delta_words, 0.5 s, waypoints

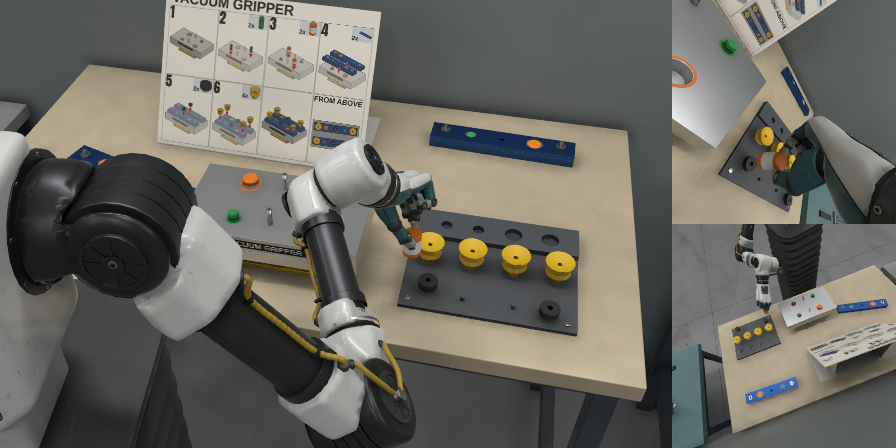R 110 806 853, 40 91 -11, 28 0 96, 13, tips 15 27 124, 15 64 125, 6 45 62, -10 43 56, -22 42 51. Base. Camera 938, 0 68 73, 100 1 0

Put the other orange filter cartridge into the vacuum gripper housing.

R left 126 up 26 away 40 ccw 35 tipleft 1 close 13t501515496i502486496m500500500r500500500l500500500 B500500500
